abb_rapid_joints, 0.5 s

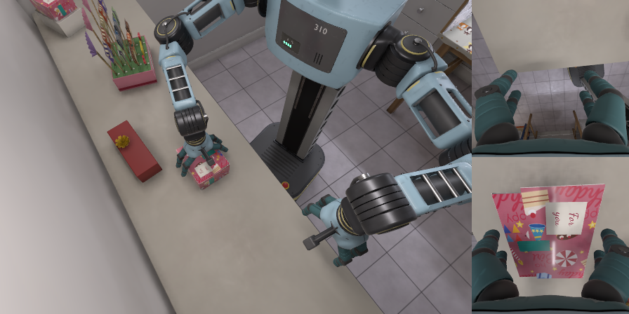R joints 71 25 -80 87 -107 91 -105, 494 -77 912, 0 0 -100, 97 -26 0, 112, tips 19 -79 123, 19 79 123, -19 79 123, -19 -79 123. L joints 90 61 -69 92 -90 110 -80, 489 338 1113, 0 0 -100, -36 -93 0, 100, tips 19 58 131, 19 -58 131, -19 -58 131, -19 58 131. Torso joints 730. Base. Camera 683 261 1680, -31 -30 -90, -67 75 -2
T_ROB_R: MoveAbsJ [70.7,25.5,-79.7,87.3,-107.3,90.8,-104.8], vmax, fine, tool0;
T_ROB_R: g_MoveTo 111.7;
T_ROB_R: Set_thumb [18.8,-79.5,123.2];
T_ROB_R: Set_index [18.6,79.0,123.0];
T_ROB_R: Set_middle [-18.6,78.6,123.4];
T_ROB_R: Set_ring [-18.6,-79.0,123.4];
T_ROB_L: MoveAbsJ [89.5,60.6,-68.8,92.1,-89.5,110.4,-79.8], vmax, fine, tool0;
T_ROB_L: g_MoveTo 99.5;
T_ROB_L: Set_thumb [18.6,58.0,131.2];
T_ROB_L: Set_index [18.6,-57.7,131.3];
T_ROB_L: Set_middle [-18.6,-57.8,131.5];
T_ROB_L: Set_ring [-18.6,57.8,131.2];
Set_torso [729.7];
Set_base [0.0,0.0,0.0];

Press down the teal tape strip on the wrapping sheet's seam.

T_ROB_R: MoveAbsJ [70.3,25.4,-80.1,87.0,-107.8,90.0,-104.9], vmax, fine, tool0;
T_ROB_R: Set_thumb [18.8,-65.3,131.3];
T_ROB_R: Set_index [18.6,68.6,129.9];
T_ROB_R: Set_middle [-18.6,65.7,131.4];
T_ROB_R: Set_ring [-18.6,-65.2,131.4];
T_ROB_L: g_MoveTo 100.0;
T_ROB_L: Set_thumb [18.6,58.2,131.2];
T_ROB_L: Set_index [18.6,-58.2,131.2];
T_ROB_L: Set_middle [-18.6,-57.8,131.3];
T_ROB_L: Set_ring [-18.6,58.2,131.1];
